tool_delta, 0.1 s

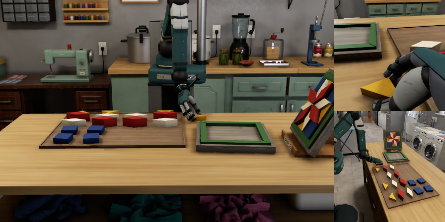R 127 487 1632, 56 76 -33, -51 0 -86, 47, tips 15 16 125, 24 78 125, 7 78 125. Base. Camera 506, 0 27 96, 100 1 0

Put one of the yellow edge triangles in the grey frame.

R500500500500500500490t500506500i500495500m500496500 B500500500
